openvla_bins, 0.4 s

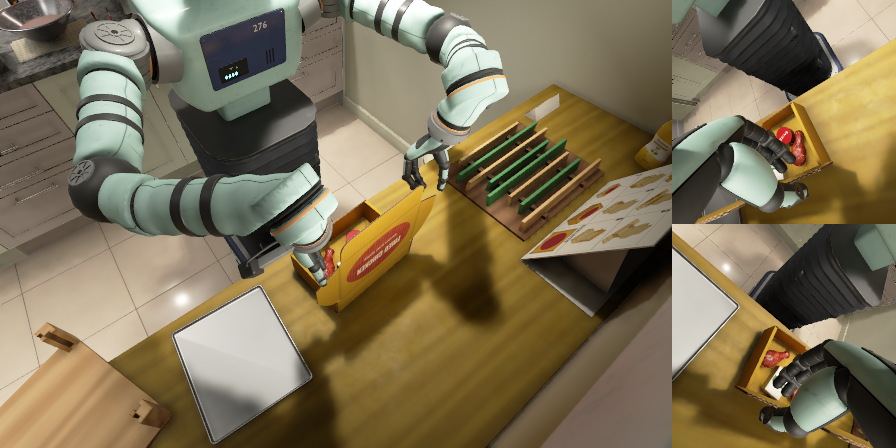R -26 77 550, 32 78 54, -27 -47 84, 22, tips 13 22 104, 17 56 105, 4 57 105. L 174 -71 645, 32 78 54, 81 8 -58, 22, tips 12 -22 105, 18 -57 106, 4 -56 105. Base. Camera 1445, -3 -57 -82

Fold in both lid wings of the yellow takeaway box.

133 143 142 128 128 129 69 128 128 128 128 128 128 128 128 128 132 144 142 127 128 128 70 128 128 128 128 128 128 128 128 128 128 128 128
